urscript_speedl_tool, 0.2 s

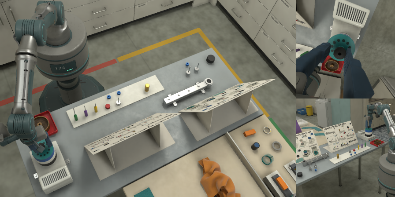R -361 1265 459, 0 100 0, -87 0 -49, 43. Base. Camera 1444, 8 86 50, 100 -9 0

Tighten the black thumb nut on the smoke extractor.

speedl(in_tool([0.032, 0.014, -0.003, -0.01, 0.00, -1.54]), a=5)
rq_move(134)
set_base([0.000, 0.000, 0.00])
